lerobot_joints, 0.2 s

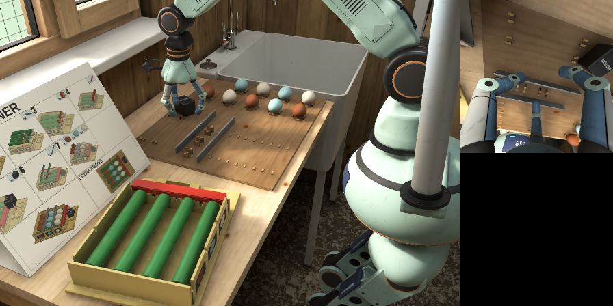R joints -2 36 88 0 48 106, 554 21 95, 2 1 -100, -25 -97 -2, 68, tips 0 -29 146, 43 25 146, -42 24 147. Torso joints 291. Base. Camera -12 955 650, 34 -77 -55, -91 -41 0
{"j1.pos": -1.8, "j2.pos": 36.5, "j3.pos": 87.7, "j4.pos": 0.5, "j5.pos": 47.9, "j6.pos": 106.0, "grip.pos": 48, "thumb_x.pos": 0.0, "thumb_y.pos": -28.7, "thumb_z.pos": 146.4, "index_x.pos": 42.6, "index_y.pos": 24.7, "index_z.pos": 146.3, "middle_x.pos": -42.3, "middle_y.pos": 24.2, "middle_z.pos": 146.7, "t1.pos": 290.9, "forward.pos": 0.0, "left.pos": 0.0, "turn_left.pos": 0.0}

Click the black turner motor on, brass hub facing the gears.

{"j1.pos": 2.5, "j2.pos": 40.0, "j3.pos": 80.5, "j4.pos": 0.7, "j5.pos": 51.8, "j6.pos": 106.1, "grip.pos": 48, "thumb_x.pos": 0.0, "thumb_y.pos": -29.4, "thumb_z.pos": 147.0, "index_x.pos": 42.6, "index_y.pos": 24.6, "index_z.pos": 146.2, "middle_x.pos": -42.0, "middle_y.pos": 23.9, "middle_z.pos": 146.7, "t1.pos": 290.9, "forward.pos": 0.0, "left.pos": 0.0, "turn_left.pos": 0.0}
